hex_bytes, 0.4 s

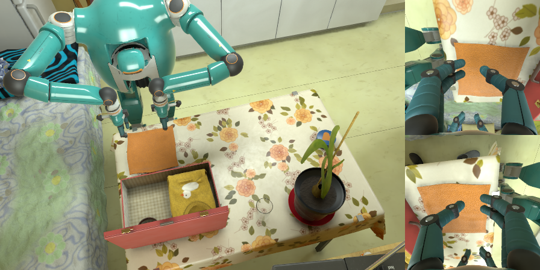R -404 1189 812, 4 100 0, -18 1 98, 28, tips 0 -23 145, 12 22 146, -12 22 146. L -230 1189 844, -3 100 -2, 18 -2 -98, 26, tips 0 22 145, 12 -21 147, -12 -21 147. Base. Camera 1290, -4 84 55, 100 5 0

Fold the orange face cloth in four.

7C790C99680583F7FFC7080080080080080080080080080087C6F59998008457FFCA2800800800800800800800800800800800800
